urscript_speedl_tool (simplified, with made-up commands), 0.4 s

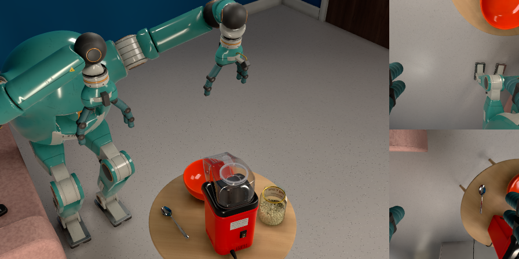R -245 697 880, 0 100 0, 82 0 57, 116, tips 0 -67 146, 12 66 147, -12 66 147. L 78 728 1137, -8 99 10, -82 -1 -57, 116, tips 0 67 146, 12 -66 147, -12 -66 147. Camera 1024, -1 62 78, 100 2 0

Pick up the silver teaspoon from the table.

right: speedl(in_tool([-0.055, 0.046, 0.107, 0.00, 0.01, 0.00]), a=5)
right: rq_move(76)
right: set_thumb([0.000, 0.018, 0.000])
right: set_index([0.000, -0.035, 0.000])
right: set_middle([0.000, -0.035, 0.000])
left: speedl(in_tool([0.000, 0.000, 0.000, 0.00, 0.00, 0.00]), a=5)
left: rq_move(76)
left: set_thumb([0.000, -0.018, 0.001])
left: set_index([0.000, 0.033, 0.001])
left: set_middle([0.000, 0.033, 0.001])
